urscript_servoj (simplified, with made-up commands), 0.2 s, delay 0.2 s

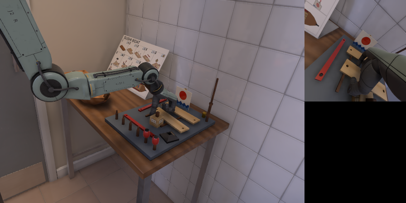R joints -7 9 87 6 -59 -10, 636 106 868, 0 0 -100, 96 27 0, 28, tips 21 24 130, 22 89 131, 8 53 84, -13 49 75. Torso joints 780. Base. Camera 230 -644 1372, 38 80 -46, 92 -37 10
servoj([-0.1225, 0.1618, 1.5144, 0.1022, -1.0351, -0.1758])
rq_move(193)
set_thumb([0.021, 0.024, 0.130])
set_index([0.022, 0.089, 0.131])
set_middle([0.008, 0.053, 0.084])
set_ring([-0.013, 0.049, 0.075])
set_torso([0.780])
set_base([0.000, 0.000, 0.0000])

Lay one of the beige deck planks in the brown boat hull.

servoj([-0.1224, 0.1611, 1.5443, 0.1007, -1.0635, -0.1727])
rq_move(227)
set_thumb([0.022, 0.027, 0.129])
set_index([0.022, 0.085, 0.130])
set_middle([0.008, 0.053, 0.083])
set_ring([-0.013, 0.050, 0.074])
set_base([0.000, 0.000, 0.0002])
